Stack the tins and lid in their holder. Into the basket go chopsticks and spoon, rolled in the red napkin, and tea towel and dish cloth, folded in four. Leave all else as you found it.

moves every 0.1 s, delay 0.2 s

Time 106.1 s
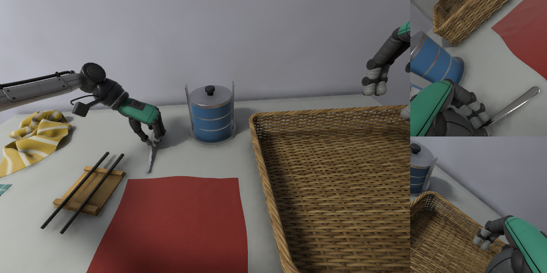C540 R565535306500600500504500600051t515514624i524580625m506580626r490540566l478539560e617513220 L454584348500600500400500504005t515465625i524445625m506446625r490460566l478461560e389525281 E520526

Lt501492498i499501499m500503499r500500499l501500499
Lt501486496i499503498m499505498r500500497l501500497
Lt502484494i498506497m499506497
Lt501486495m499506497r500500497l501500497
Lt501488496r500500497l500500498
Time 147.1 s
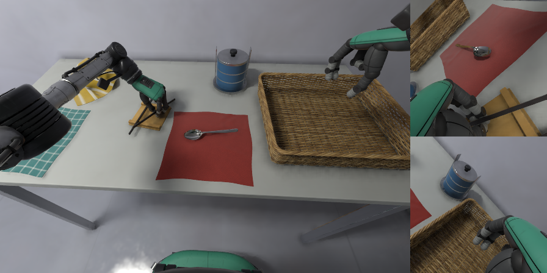C552 R578560335500600500480500598051t515514624i524580625m506580626r490540566l478539560e626530241 L456615368500600500403500524000t515458623i523449625m506447623r490460563l479461557e427551297 E503546

hold
Lt500498500i500501499m500501500
Lt500496498i499506498m500502499r500500499
L500499500t501491497i499506498m500504498r500500497l500500497
L500495500t501488496i499506498m499506497l501500497
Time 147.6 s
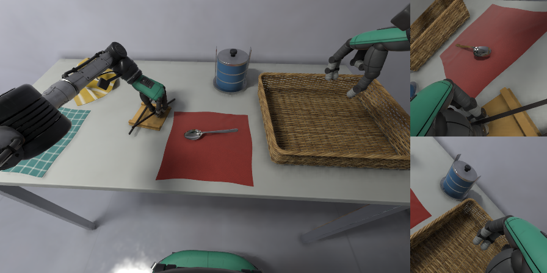C552 R578560335500600500480500598051t515514624i524580625m506580626r490540566l478539560e626530241 L456615368500600500403500524000t515459624i524450626m506448625r490460566l478461560e427551297 E503546

L500491500i498508497r500500497
L500489500r500500497l501499498
L500489499l501500498
L500489499r500500497l500500498
L500490500r500500497l500500498
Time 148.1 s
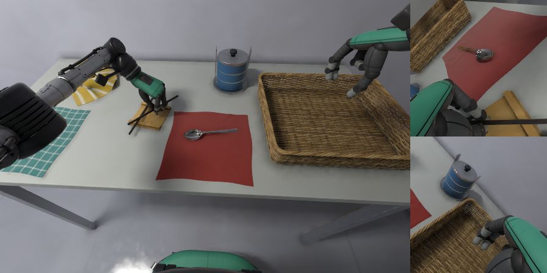C552 R578560335500600500480500598051t515514624i524580625m506580626r490540566l478539560e626530241 L456610368500600500403500524000t514458624i524452625m506450625r490460561l479460556e424551297 E503546

Ll500500498
L500498500r500499497l500499498
Ll500499498
hold
L500499500r499499499l500499499
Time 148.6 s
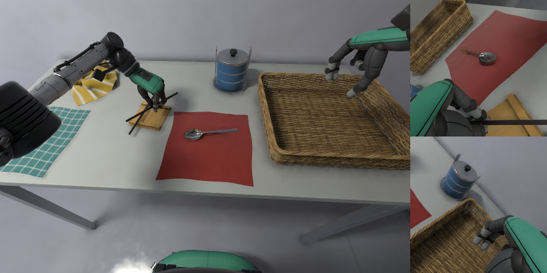C552 R578560335500600500480500598051t515514624i524580625m506580626r490540566l478539560e626530241 L456608368500600500403500524000t514458624i524452625m506450625r491459557l479459552e423550297 E503546

L501498499500498500500
L502496499500496500500r499499499l500499499
L503494498500493500500r500498499e483500494
L504492497500491500500
L504492497500489500500
L505492497500489499500
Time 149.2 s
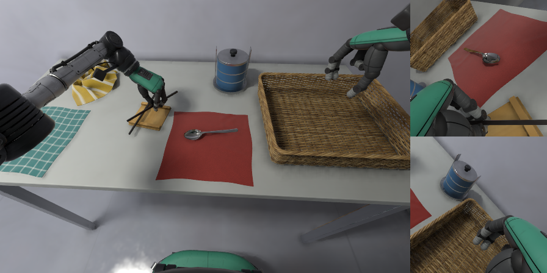C552 R578560335500600500480500598051t515514624i524580625m506580626r490540566l478539560e626531241 L457606368499600500401499517000t514458624i524452625m506450625r490457556l478458551e417550295 E503546

L505492498501489499500
L506494498501489500500
L506497497500489500500
L507499497500489499500
L507499497500489499500
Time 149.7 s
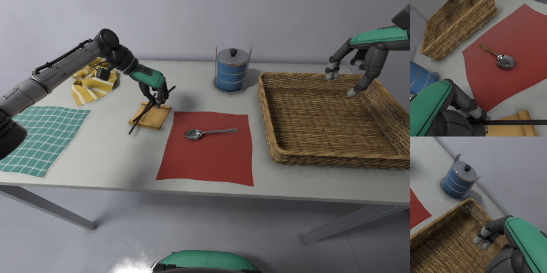C552 R578559335500600500480500598051t515514624i524580625m506580626r490540566l478539560e626530241 L460602366500600500400500496000t514458624i524452625m506450625r490457556l478458551e409551290 E503546

L508500497500489500500
L507500497500489500500
L508500497501489500500
L508499497501489500500
L508499496500489500500
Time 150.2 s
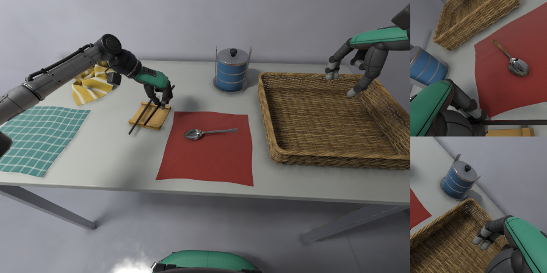C552 R578559335500600500480500598051t515514624i524580625m506580626r490540566l478539560e626530241 L464602365500600500403500476000t514458624i524452625m506450625r490457556l478458551e404552286 E503546

L508500497500489500500e493496496
L508500497500489500500
L508499497500489500500
L508499497500489500500
L509500497501490500500
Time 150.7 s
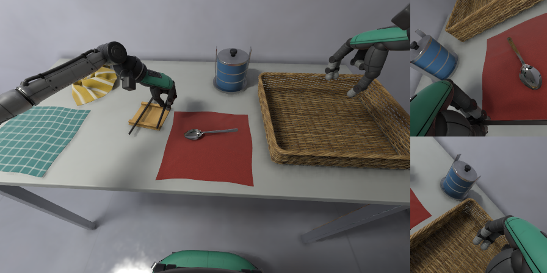C552 R578560335500600500480500598051t515514624i524580625m506580626r490540566l478539560e626530241 L468602363500600500410500457000t514458624i524452625m506450625r490457556l478458551e401551284 E503546

L509500496501490500500
L508500496500489500500
L508499497500489500500
L509499497500489500500
L509499497500489500500
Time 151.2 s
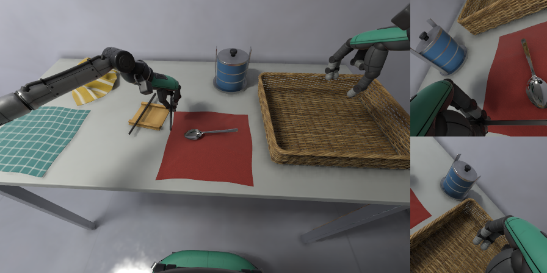C552 R578560335500600500480500598051t515514624i524580625m506580626r490540566l478539560e626530241 L473602361500600500420500439000t514458624i524452625m506450625r490457556l478458551e399551283 E503546

L509500497501489500500
L509499497501489500500
L508499497500489500500
L508499497500490500500
L505500498500494500500
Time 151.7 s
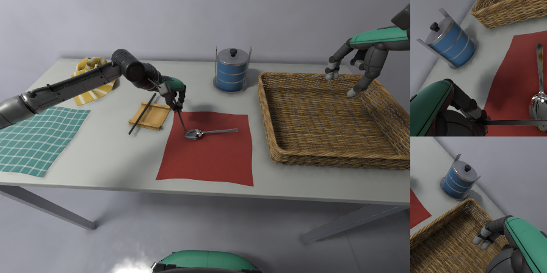C552 R578560335500600500480500598051t515514624i524580625m506580626r490540566l478539560e626530241 L478602360500600500435500424000t514458624i524452625m506450625r490457556l478458551e400551284 E503546

hold
hold
L500500499500500500500
hold
L502500499500497500500
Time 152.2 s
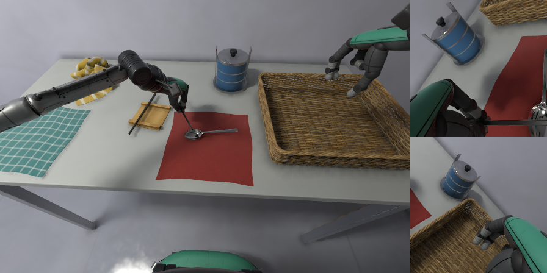C552 R578560335500600500480500598051t515514624i524580625m506580626r490540566l478539560e626530241 L479602359500600500440500420000t514458624i524452625m506450625r490457556l478458551e401552284 E503546

L505500499500493500500
L508500498500490500500
L509499497500489500500
L509499497500489500500e506500504
L509500497500489500500e507500505
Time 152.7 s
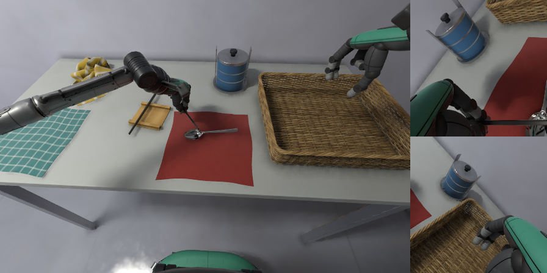C552 R578560335500600500480500598051t515514624i524580625m506580626r490540566l478539560e626530241 L482602358500600500451500413000t514458624i524452625m506450625r490457556l478458551e402553285 E503546

L508500497501489500500
L508501498501489501500
L508501498500489500500
L508502498500489500500
L508502498500489500500
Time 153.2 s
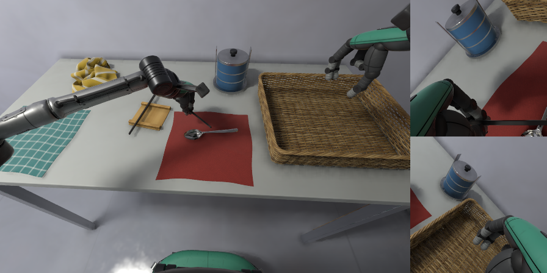C552 R578560335500600500480500598051t515514624i524580625m506580626r490540566l478539560e626530241 L486603357500600500470500404000t514458624i524452625m506450625r490457556l478458551e406554287 E503546

L508502498500489500500
L508502498500489500500
L508502498500489501500
L509502498500490501500
L509502498500490500500
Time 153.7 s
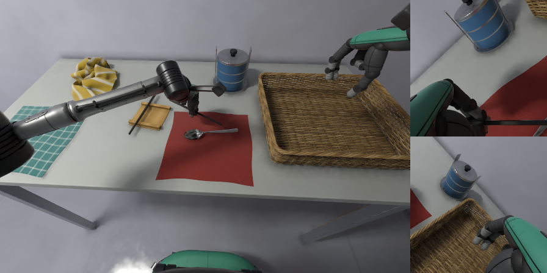C552 R578560335500600500480500598051t515514624i524580625m506580626r490540566l478539560e626530241 L491604356500600500491500400000t514458624i524452625m506450625r490457556l478458551e413557290 E503546

L508502498500489500500
L508503498501489500500
L508503498500489500500e514501505
L508503498500489500500
L508502498500489500500
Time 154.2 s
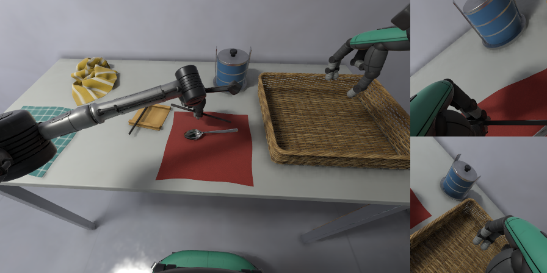C552 R578560335500600500480500598051t515514624i524580625m506580626r490540566l478539560e626530241 L495606355500600500511500401000t514458624i524452625m506450625r490457556l478458551e420559292 E503546

L508503498500489501500
L508503498500489501500
L508503498500489500500
L508503498501489500500
L508503498501489500500
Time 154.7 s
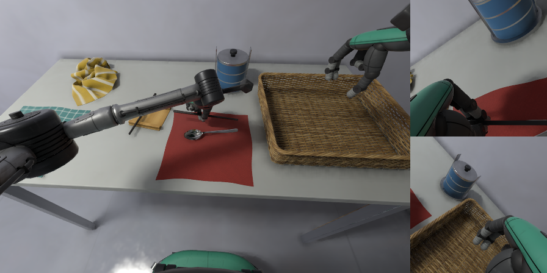C552 R578560335500600500480500598051t515514624i524580625m506580626r490540566l478539560e626530241 L499607354500600500531500405000t514458624i524452625m506450625r490457556l478458551e429561294 E503546

L508503498500490500500
L506502499500491500500
L505502499500493500500
L504501499500495500500
L502500499500497500500
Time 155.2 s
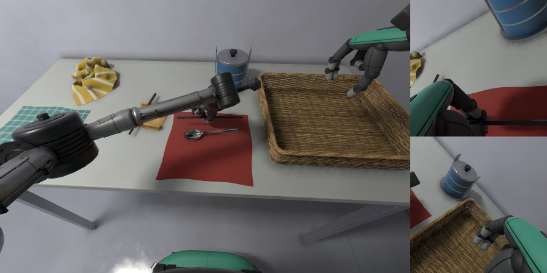C552 R578560335500600500480500598051t515514624i524580625m506580626r490540566l478539560e626530241 L503609354500600500547500412000t514458624i524452625m506450625r490457556l478458551e437563295 E503546

hold
L500500500
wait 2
L500502499500499500500
L499504498
L499507497500498500500
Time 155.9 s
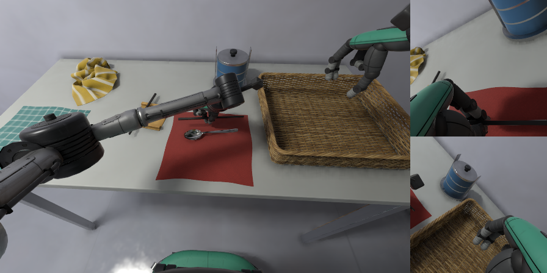C552 R578560335500600500480500598051t515514624i524580625m506580626r490540566l478539560e626531241 L504609353500600500550500413000t514458624i524452625m506450625r490457556l478458551e438563295 E503546

L499508497500498500500e500501500
L499509496500498500500
L499509497500498500500
L499507497500498500500
L499504498
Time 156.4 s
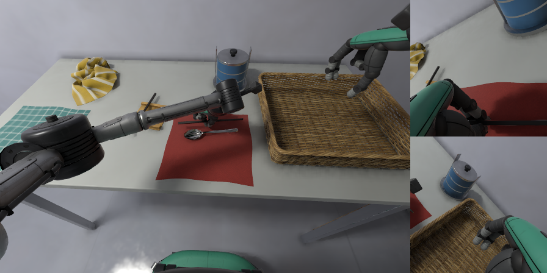C552 R578560335500600500480500598051t515514624i524580625m506580626r490540566l478539560e626530241 L503613352500600500553500415000t514458624i524452625m506450625r490457556l478458551e438564294 E503546

hold
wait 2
Lt501495498i499503499m500502499
Lt500501500i500499500m500501500
Lm500499500
Lt500501500i500498501m500498500
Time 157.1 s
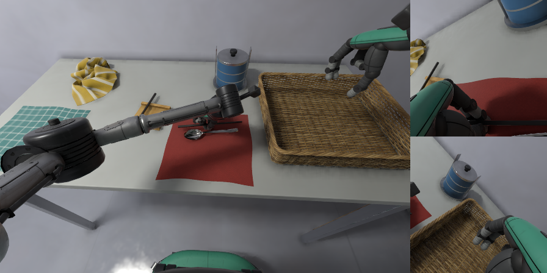C552 R578560335500600500480500598051t515514624i524580625m506580626r490540566l478539560e626530241 L503615351500600500554500416000t514459624i524452625m506450625r490457556l478458551e438565294 E503546

Lt500501500i500496501m500497500
Lt500501500i501495501m500497500
Lt501507500i501489501m500492500r500502504l500501503
Lt501508500i502488501
Lt501506500i500489501m500494501r500502507l501502506
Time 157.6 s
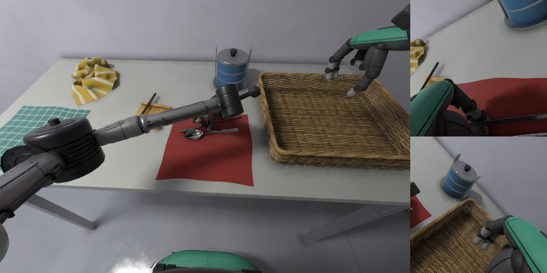C552 R578560335500600500480500598051t515514624i524580625m506580626r490540566l478539560e626530241 L503615351500600500554500416000t513462624i523451625m506446625r490457556l478458551e438565294 E503546

Lt501501500i500495499r500500504l500501503
Li499499499r500500504l500500503
Ll500500502
Lr500500502
L500500500r500500502
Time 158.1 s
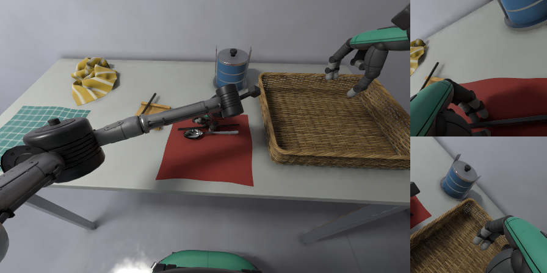C552 R578560335500600500480500598051t515514624i524580625m506580626r490540566l478539560e626530241 L503615351500600500554500416013t515468624i524439625m506439626r490459563l478460557e438565294 E503546

Ll501500501
Lr500501501
Lm501500500
Ll500501501
hold
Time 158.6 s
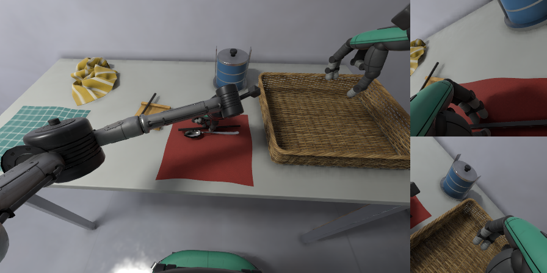C552 R578560335500600500480500598051t515514624i524580625m506580626r490540566l478539560e626530241 L503615351500600500554500416013t515468624i524439625m506439626r490459566l479460559e438565294 E503546

hold
hold
hold
L500491500
L500483500500501500500
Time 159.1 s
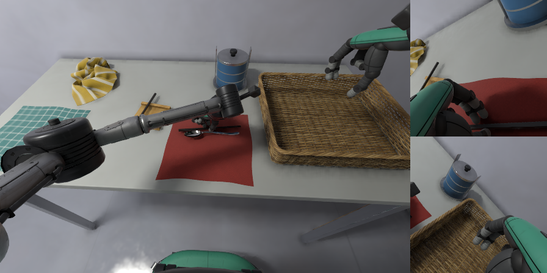C552 R578560335500600500480500598051t515514624i524580625m506580626r490540566l478539560e626530241 L503615351500600500554500416013t515467624i524439625m507439626r490460566l479461560e438565294 E503546

L500479501500502500500
L500481500500502500500
L500488500500502500500
L500496500
hold
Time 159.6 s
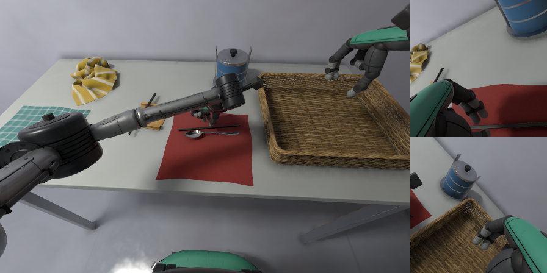C552 R578560335500600500480500598051t515514624i524580625m506580626r490540566l478539560e626530241 L503607351500600500552500414013t515467624i524439625m507439626r490460566l479461560e437562295 E503546

hold
L497499501500503500500t500505500i500495500m500494500
L494497501500508501500t500508500i500492500m500492500
L490496502500512501500
L487496503500514501500e477493499
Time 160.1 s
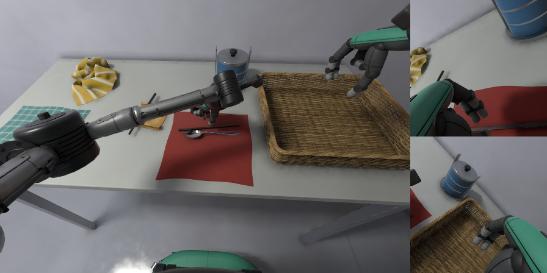C552 R578560335500600500480500598051t515514624i524580625m506580626r490540566l478539560e626530241 L502606352500600500546500411022t515471624i524435625m507435626r490460566l479461560e435562295 E503546

L486495504500516501500t500501500
L486495504500518501500
L485495504500518501500
L485495504500518501500
L485496504500517501500
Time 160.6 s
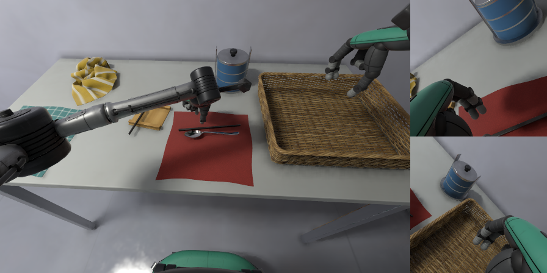C552 R578560335500600500480500598051t515514624i524580625m506580626r490540566l478539560e626530241 L495604354498600501518501402029t515475624i524431625m507431626r490460566l479461560e422558293 E503546

L485496505500517501500
L485496505500518501500
L485496504500518501500
L485497504500518501500e480490492
L485497504500517501500
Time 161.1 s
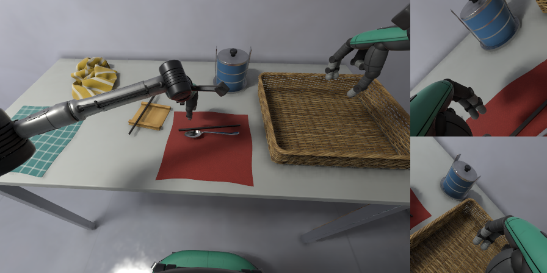C552 R578559335500600500480500598051t515514624i524580625m506580626r490540566l478539560e626530241 L487602356496600502485502401029t515475624i524431625m507431626r490460566l479461560e410555289 E503546

L485497504500517501500
L485497504500518501500
L485498505499518501500
L485498504499517501500
L484498504500517501500
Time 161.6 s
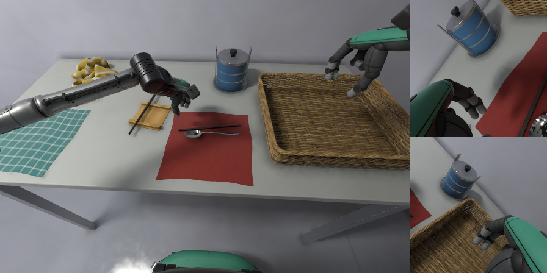C552 R578560335500600500480500598051t515514624i524580625m506580626r490540566l478539560e626530241 L479600359494600504453501412029t515475624i524431625m507431626r490460566l479461560e401551285 E503546

L484498504500518501500
L484499504500518501500
L483500505501518501500
L483501505501518501500
L482502505501518500500
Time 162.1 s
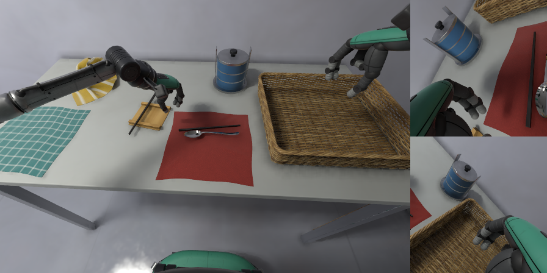C552 R578560335500600500480500598051t515514624i524580625m506580626r490540566l478539560e626530241 L470600361494600507427500431029t515475624i524431625m507431626r490460566l479461560e396549282 E503546

L482503506501518500500
L481503506501517501500
L481503506501518501500
L481503506501518500500
L481504506502518500500e504500504
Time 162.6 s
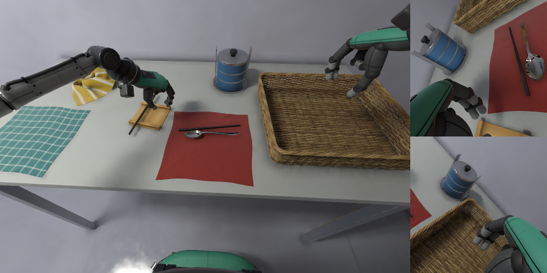C552 R578560335500600500480500598051t515514624i524580625m506580626r490540566l478539560e626530241 L461601365496599511409501458029t515475624i524431625m507431626r490460566l479461560e396549281 E503546

L481504506502518501500
L482504506501518501500
L483504505501518501500
L484505505501518501500
L485505505501518500500
